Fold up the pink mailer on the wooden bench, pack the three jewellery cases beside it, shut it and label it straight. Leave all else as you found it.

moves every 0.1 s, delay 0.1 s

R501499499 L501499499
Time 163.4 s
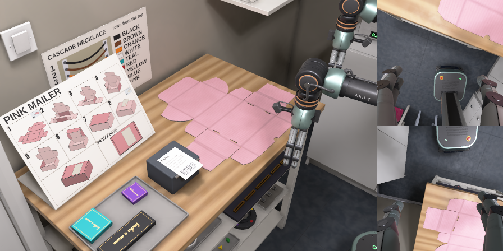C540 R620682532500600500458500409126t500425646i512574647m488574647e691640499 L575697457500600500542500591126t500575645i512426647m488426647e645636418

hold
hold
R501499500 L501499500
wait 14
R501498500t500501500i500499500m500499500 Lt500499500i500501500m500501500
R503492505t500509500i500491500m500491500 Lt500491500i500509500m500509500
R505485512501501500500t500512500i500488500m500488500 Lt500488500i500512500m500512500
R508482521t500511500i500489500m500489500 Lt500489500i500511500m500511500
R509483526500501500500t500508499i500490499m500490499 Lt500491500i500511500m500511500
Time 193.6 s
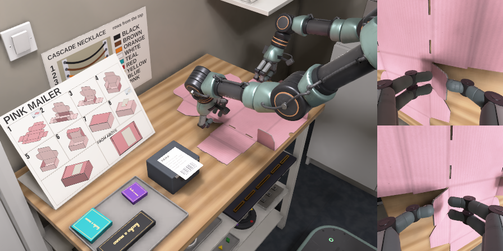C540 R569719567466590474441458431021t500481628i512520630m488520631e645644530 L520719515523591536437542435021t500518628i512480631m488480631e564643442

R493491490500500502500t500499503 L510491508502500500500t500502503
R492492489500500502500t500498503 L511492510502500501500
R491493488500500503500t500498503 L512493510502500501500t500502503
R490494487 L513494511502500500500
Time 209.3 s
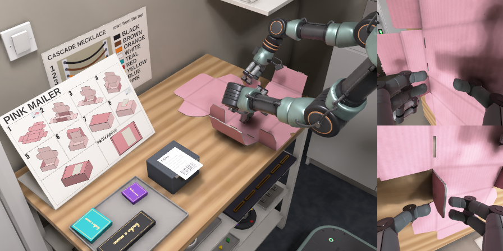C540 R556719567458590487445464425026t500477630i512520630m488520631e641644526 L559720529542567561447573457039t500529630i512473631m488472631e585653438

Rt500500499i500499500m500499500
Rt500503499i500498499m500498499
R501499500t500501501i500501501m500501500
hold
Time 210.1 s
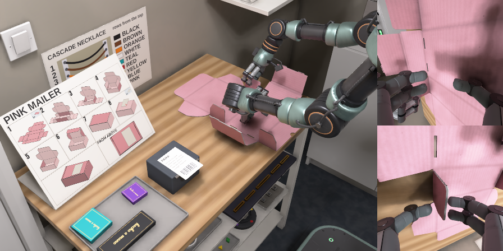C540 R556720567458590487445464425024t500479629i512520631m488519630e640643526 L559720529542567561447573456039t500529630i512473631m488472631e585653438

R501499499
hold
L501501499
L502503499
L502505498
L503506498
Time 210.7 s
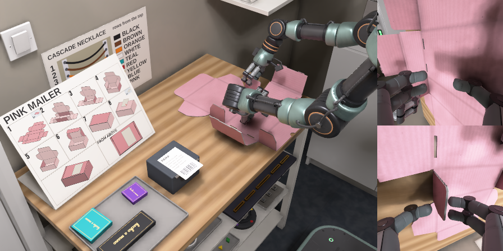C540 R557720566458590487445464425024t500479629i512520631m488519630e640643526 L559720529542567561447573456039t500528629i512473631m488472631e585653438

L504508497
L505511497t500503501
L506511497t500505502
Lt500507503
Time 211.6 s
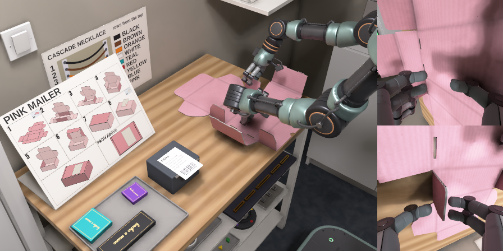C540 R557719566458590487445464425024t500479629i512520631m488519630e640643526 L558722528540569561445571456035t500524628i512473631m488472631e585653438

R499500500 L506512497t500514504
R498500499t500505500i500495500 L506514497
Rt500503500i500495500m500495500 Lt500515504
R498500499t500503500i500495500m500495500 Lt500516504
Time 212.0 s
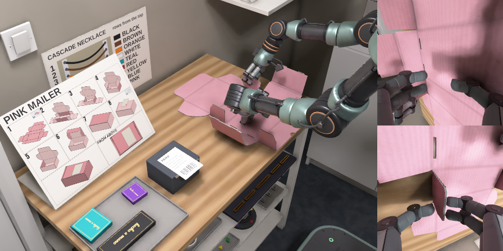C540 R557719566458590487445464425015t500483629i512516631m488515630e640643526 L559722528539569561445571455035t500525628i512473631m488472631e585653439

Rt500503500i500495500 L505514497501501496500t500517504
R498500499t500504500i500495500m500495500 Lt500518504
Rt500504500i500495500m500495500
R499500499t500504500i500495500m500495500 Lt500518504
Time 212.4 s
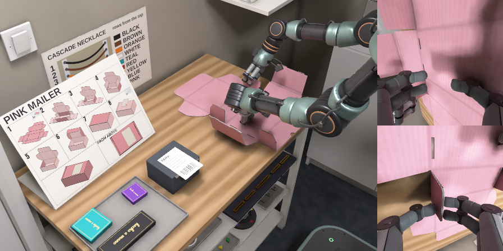C540 R556719565458590487445464425007t500487630i512510631m488510630e640643526 L559722529539570560445570455036t500525628i512473631m488472631e585653439

R500498499501500501500t500502500i500495500m500495500
R502496497502500503500t500504497i500497498m500498498 Lt500518503
R505494495502500504500t500508494i500495496m500495496
R507493493503500505500t500512491i500493494m500493494
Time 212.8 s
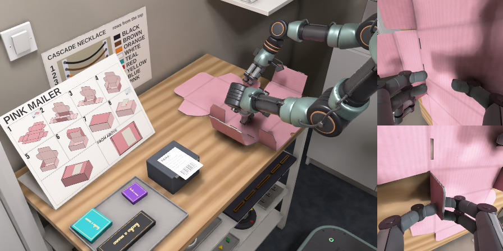C540 R557718565456589489445464425002t500488631i512507632m488507631e642645524 L559721529539570560445570454036t500526628i512473631m488472631e586653439

R508493491503499505500 Lt500518503
R510493488504499506500t500512492i500491494m500491495
R511493487504499506500
R512495485503499506500 Lt500517504
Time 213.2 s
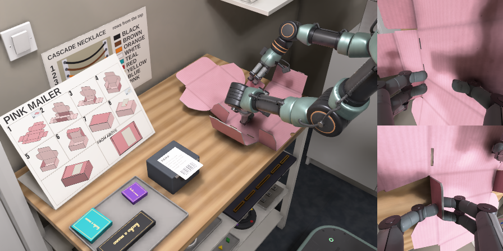C540 R561715562449586494449464422001t500489629i512507631m488507630e650652516 L559722529539570560445570454037t500526627i512473631m488472631e586653439

R512498485503499507500 L504514495
R513500485504500507500
R513503485504500507500 Lt500516504
R512505485503499506500
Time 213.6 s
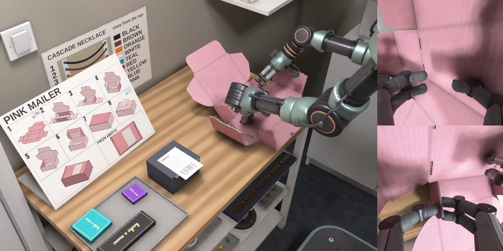C540 R567714556440580500453465419001t500489630i512506631m488507630e662657504 L559722529539570560445570454037t500527627i512473631m488472631e586653439

R513508485503499506500
R512510486503499506500
R512512486502499506500 Lt500515505
R510513488502499505500
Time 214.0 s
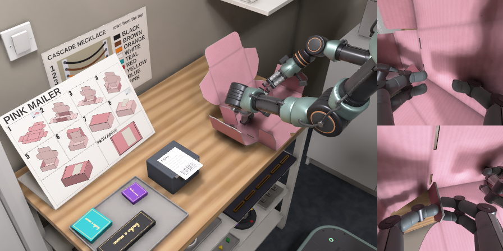C540 R571715552433574504457466416001t500489630i512507632m488507630e668659498 L559721529539570560445570454037t500527627i512473631m488472631e586653439

R508513490502499505500
R505511493501499503500
Rt500512493i500490492 Lt500514504
R501505497499500500500
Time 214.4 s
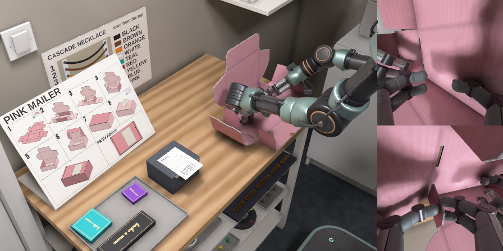C540 R574719549428569507461467414001t500489629i512507632m488508630e674659494 L559722529539570560445570455037t500526627i512473631m488472631e585653439

hold
hold
R500502498t500506497i500494496m500494498
R501501498498499499500t500501500i500499500m500499500 Lt500513505
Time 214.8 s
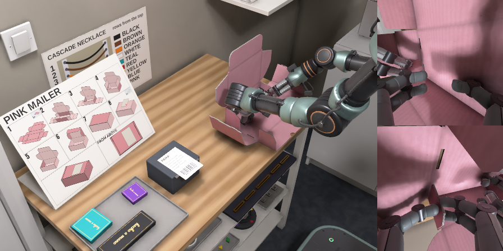C540 R574719549427568508460467414001t500489629i512507632m488508630e674659494 L559722529539570560445570455037t500526627i512473631m488472631e585653439

R503500495496499497500t500499500i500501500m500501500
R506500493494500494500t500498499i500503499m500503499
R511498490492500492500t500496499i500505499m500504499
R515497488491500490500t500493500i500510500m500508500
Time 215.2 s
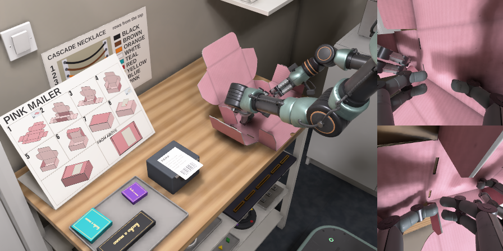C540 R577719546431572503459465416004t500488629i512508632m488509630e674659494 L559722529539570560445570455036t500525627i512473631m488472631e585653439

R519498486490500489500t500492500i500512499m500510500 L505514496
R521499484490500489500i500509499
R523500482490500489500t500497500i500505499
R525501479490499488500
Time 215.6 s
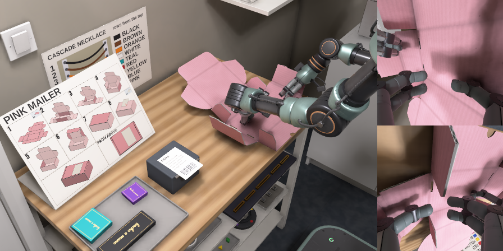C540 R586718539443582492453460422023t500480629i512520631m488519630e677659492 L559722529539570560445570455036t500525627i512473631m488472631e585653439

R527503477490499489500
R527504477491500491500
R522504481493500493500 L505515496
R514503488496500495500
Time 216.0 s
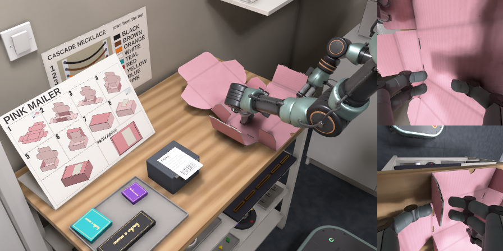C540 R599719528456588480446457428024t500479629i512520631m488520630e682659487 L559722529539570560444570455036t500525627i512473631m488472631e585653439

R506502495
R501501499499500499500
hold
hold
Lt500515504
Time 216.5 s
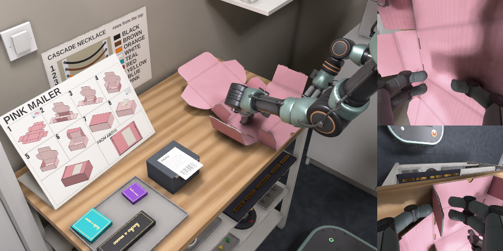C540 R602719526458588478445457428024t500479629i512520631m488520630e683658486 L559722529539570560444570455035t500525627i512473631m488472631e585653439

hold
R497501501
R496502502
hold
R498501502
hold
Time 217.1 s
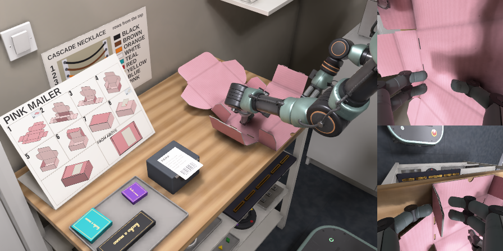C540 R601720527458588478445457428024t500479629i512520631m488520630e683659486 L559722529539570560444570455035t500525627i512473631m488472631e585653439

hold
R498501500t500503500i500497500m500498500
Rt500506500i500495500m500495500
R497501499i500495500
R497501499i500495500m500495500 Lt500516505
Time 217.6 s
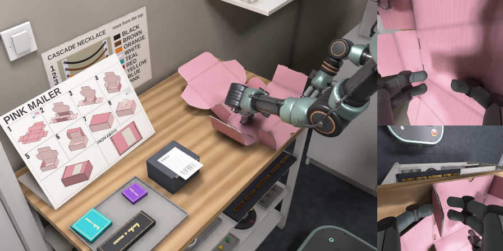C540 R601720526458588478445457428018t500483629i512518631m488517630e682659486 L559722529539570560444570455035t500525627i512473631m488472631e585653439

R497500499t500502500i500495500m500495500
R497500499t500502500i500495500m500495500 Lt500516504
Rt500503500i500495500m500495500
R497501500t500503500i500495500m500495500
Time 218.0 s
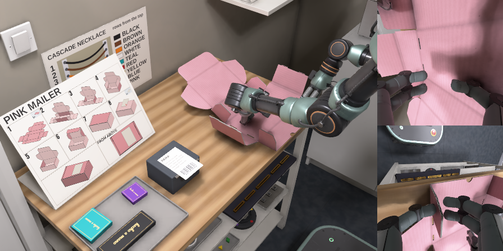C540 R600720526458588478445457428009t500486629i512512631m488512630e682658485 L559722529539570560444570455035t500525627i512473631m488472631e585653439

R496499501499500499500t500504500i500495500m500495500
R496497503499500498500t500504500i500495500m500495500
R494495506498500497500t500500499i500499500m500500499
R491493508497500496500t500504496i500497497m500497497
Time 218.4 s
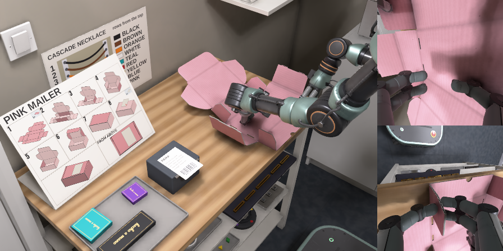C540 R599719526460589477445457429003t500488630i512508632m488508631e680658486 L559722529539570560444570455036t500525627i512473631m488472631e585653439

R488492510496500495500t500508494i500494495m500494495
R487493510496500495500t500511493i500492494m500492495
R486493512496500495500t500510494
R484494513496500495500t500511494i500491495m500491495
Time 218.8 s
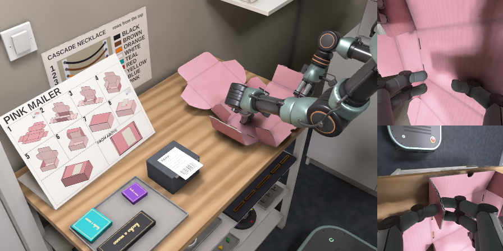C540 R596716529467590472441457431002t500488628i512507630m488507630e674659491 L559722529539570560444570455036t500526627i512473631m488472631e585653439

R482496514496500495500
R482498515495499495500
R482500515495500495500t500510495i500491496
R482503514496500495500
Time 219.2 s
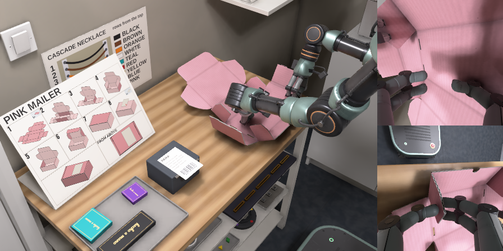C540 R591715534475591466438458434001t500489628i512508630m488507631e665658501 L559722529539570560444570455036t500526627i512473631m488472631e585652439

R482505513496500495500
R483507513496500495500
R484509512496500495500t500509496m500490492
R485511511496500495500
